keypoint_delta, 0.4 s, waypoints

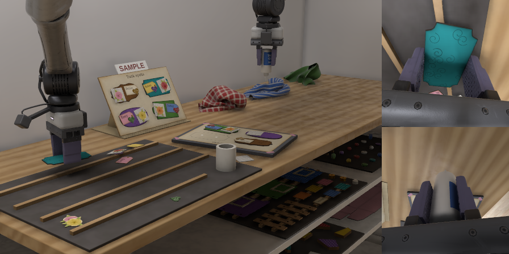R 233 257 1723, 0 100 0, 98 0 -22, 31. L -280 388 1201, 0 100 0, -56 0 83, 55. Base. Camera 441, 0 26 97, 100 0 0

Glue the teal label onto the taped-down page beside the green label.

R500500500504499499495499501 L571485560480500474518500526 B500500500
